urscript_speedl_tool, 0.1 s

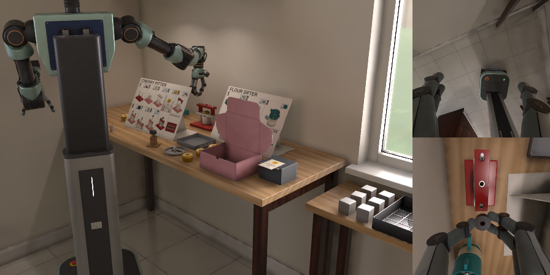R -52 605 2561, -1 100 -2, -67 -2 -74, 18, tips 0 -17 145, 12 19 146, -12 17 146. L -901 637 2329, 0 100 0, 95 0 31, 126, tips 0 75 145, 12 -74 147, -12 -74 147. Base. Camera 796, 0 32 95, 100 1 0

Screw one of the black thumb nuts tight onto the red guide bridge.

speedl(in_tool([0.004, -0.007, 0.011, 0.00, 0.00, 0.00]), a=5) # right
rq_move(249) # right
set_thumb([0.000, -0.008, 0.009]) # right
set_index([0.000, 0.015, 0.005]) # right
set_middle([0.000, 0.000, 0.000]) # right
speedl(in_tool([0.000, 0.000, 0.000, 0.00, 0.00, 0.00]), a=5) # left
rq_move(0) # left
set_thumb([0.000, 0.000, 0.000]) # left
set_index([0.000, 0.000, 0.000]) # left
set_middle([0.000, 0.000, 0.000]) # left
set_base([0.000, 0.000, 0.00])
